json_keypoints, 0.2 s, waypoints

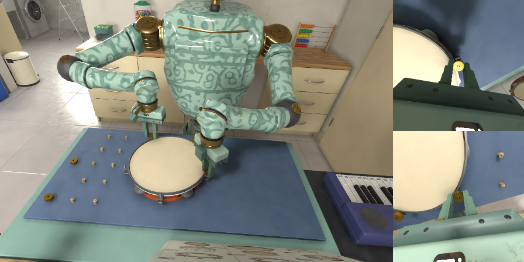R 349 -206 75, 0 0 -100, -13 -99 0, 22. L 508 14 77, 1 0 -100, 81 59 1, 23. Base. Camera 974 -23 603, -78 -1 -62, -6 100 5
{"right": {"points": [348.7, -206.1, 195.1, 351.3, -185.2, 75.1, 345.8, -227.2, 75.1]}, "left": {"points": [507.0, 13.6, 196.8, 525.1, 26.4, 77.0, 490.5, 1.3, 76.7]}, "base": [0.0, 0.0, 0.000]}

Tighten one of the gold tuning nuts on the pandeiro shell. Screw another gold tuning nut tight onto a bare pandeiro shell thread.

{"right": {"points": [349.1, -206.4, 194.7, 350.5, -196.6, 74.7, 347.6, -216.4, 74.7]}, "left": {"points": [506.9, 13.8, 196.6, 516.2, 19.8, 76.7, 499.1, 7.8, 76.6]}}
